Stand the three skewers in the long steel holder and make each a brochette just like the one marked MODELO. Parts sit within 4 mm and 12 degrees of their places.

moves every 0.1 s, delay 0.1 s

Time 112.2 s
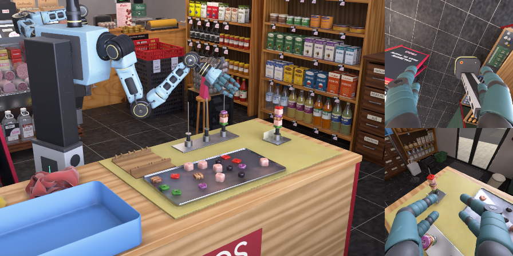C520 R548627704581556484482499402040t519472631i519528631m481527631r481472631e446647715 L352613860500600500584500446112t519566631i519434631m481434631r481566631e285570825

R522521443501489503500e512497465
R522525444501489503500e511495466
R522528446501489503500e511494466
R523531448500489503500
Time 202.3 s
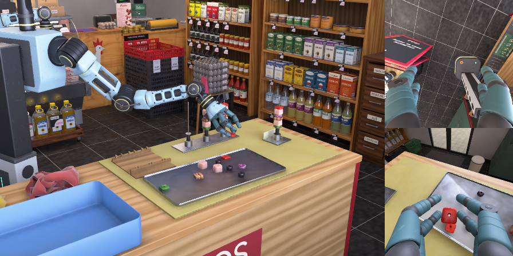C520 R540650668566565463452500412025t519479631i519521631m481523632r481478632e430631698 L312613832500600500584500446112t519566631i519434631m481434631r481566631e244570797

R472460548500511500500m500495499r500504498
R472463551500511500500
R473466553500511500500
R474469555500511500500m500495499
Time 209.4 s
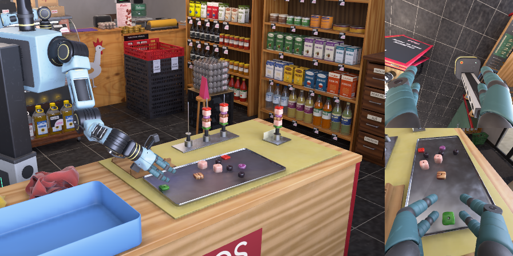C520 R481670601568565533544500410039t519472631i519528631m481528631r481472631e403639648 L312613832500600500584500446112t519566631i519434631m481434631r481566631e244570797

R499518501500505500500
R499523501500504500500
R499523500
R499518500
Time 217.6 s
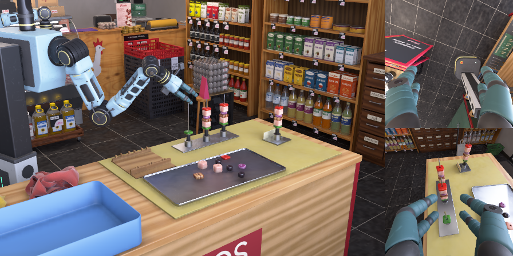C520 R498629693566565538550500413040t519472631i519528631m481529631r481472631e409646688 L312613832500600500584500446112t519566631i519434631m481434631r481566631e244570797

R496523447
R500530445500498500500
R505534447
R509537448500499500500
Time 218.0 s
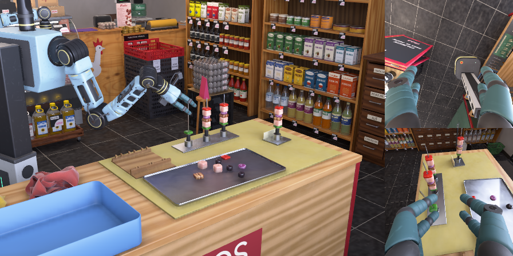C520 R498638675565564540552500415040t519472631i519528631m481529631r481472631e407647681 L312613832500600500584500446112t519566631i519434631m481434631r481566631e244570797

R512539451500499500500
R516539452500498500500
R520539455
R523540457
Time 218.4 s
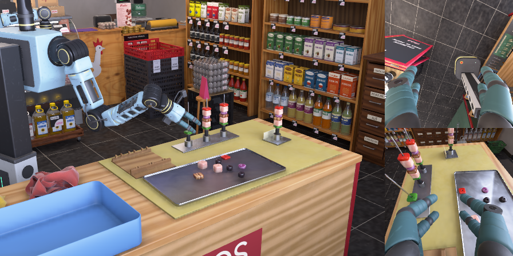C520 R503651659564564542555501416040t519472631i519528631m481529631r481472631e409646673 L312613832500600500584500446112t519566631i519434631m481434631r481566631e244570797

R525540461499499500500
R525538466
R520531475
R514523484
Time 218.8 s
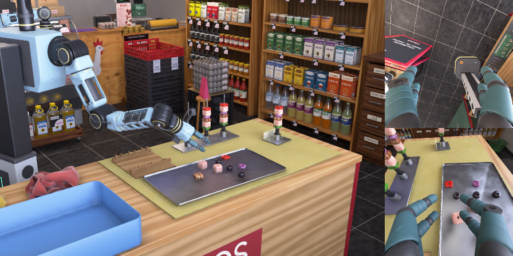C520 R512665647563564543556501417040t519472631i519528631m481529631r481472631e415642666 L312613832500600500584500446112t519566631i519434631m481434631r481566631e244570797

R507513492
R503506497
hold
R500500499
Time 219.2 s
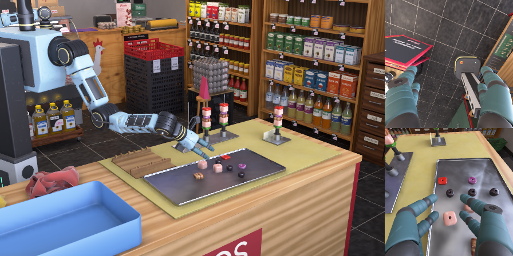C520 R514668645563565543555500417040t519472631i519528631m481529631r481472631e417641664 L312613832500600500584500446112t519566631i519434631m481434631r481566631e244570797

hold
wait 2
R499504500500498499500
R498509499500496499500
R498516499500496500500
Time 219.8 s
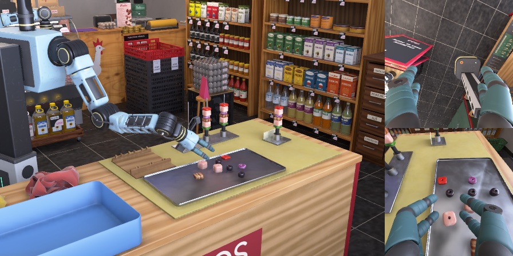C520 R514670645563564544557500418040t519472631i519528631m481529631r481472631e417640664 L312613832500600500584500446112t519566631i519434631m481434631r481566631e244570797

R499520499500497500500
R499519499
R499515499
R499508499
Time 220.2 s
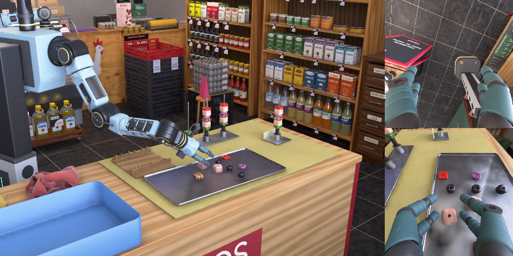C520 R514676645562564545559500419040t519472631i519528631m481529631r481472631e417640663 L312613832500600500584500446112t519566631i519434631m481434631r481566631e244570797

hold
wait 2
Rt500505500i500495500m500494500r500504501
R499500500
Rt500505500i500495500m500494500r500505500
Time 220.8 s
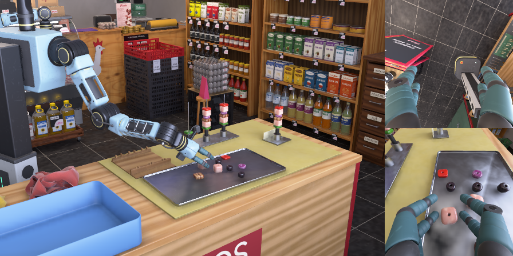C520 R514677644562564545559500419035t519474631i519526631m481526632r481474631e417640663 L312613832500600500584500446112t519566631i519434631m481434631r481566631e244570797

Rt500502499i500497499m500496499
Rt500506499i500492498m500491498r500508498
Rt500506498i500491497m500491497r500509497
R499494499t500505499i500493498
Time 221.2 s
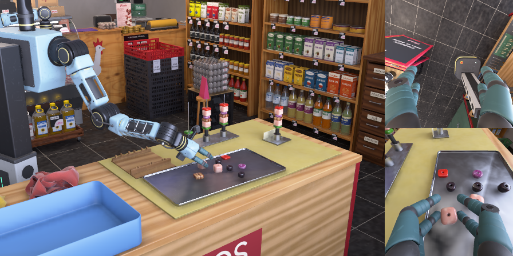C520 R514677645562564545559500419023t519480630i519519630m481521631r481477631e417640663 L312613832500600500584500446112t519566631i519434631m481434631r481566631e244570797

R499485499t500497501i500503501m500500501r500502500
R498473503m500500501
R497461510t500497501i500505502
R495454521m500498499
